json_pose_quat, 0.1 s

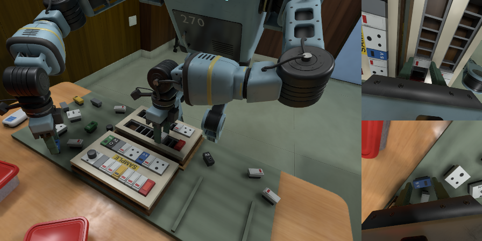R 646 -232 51, 0 0 -100, -61 -79 0, 52. L 454 31 72, 0 0 -100, -100 0 0, 42. Base. Camera 869 273 519, -72 -31 -62, -47 88 9
{"right": {"position": [0.646, -0.232, 0.051], "rotation": [0.001, -0.947, 0.321, 0.002], "gripper": 0.052}, "left": {"position": [0.454, 0.031, 0.072], "rotation": [0.001, -0.707, 0.707, 0.000], "gripper": 0.042}, "base": [0.000, 0.000, 0.000]}

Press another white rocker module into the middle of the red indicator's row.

{"right": {"rotation": [0.001, -0.947, 0.322, 0.002], "gripper": 0.031}, "left": {"position": [0.453, 0.030, 0.071], "gripper": 0.057}}
